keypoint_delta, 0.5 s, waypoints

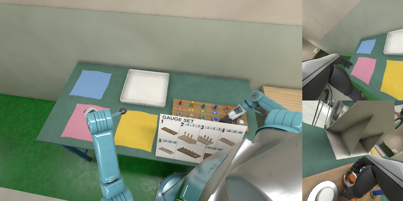R 475 947 416, 0 100 1, -94 0 -35, 60, tips 16 9 124, 22 84 125, 4 84 125. L -232 643 278, 0 100 0, 75 0 -66, 96, tips 15 12 123, 21 -105 124, 4 -106 125. Base. Camera 1834, -2 86 52, 100 2 0

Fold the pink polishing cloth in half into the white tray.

R499436502502501502494499498t500500500i500500500m500500500 L506502492472500525528500475t500477501i500523501m500523500 B500500500
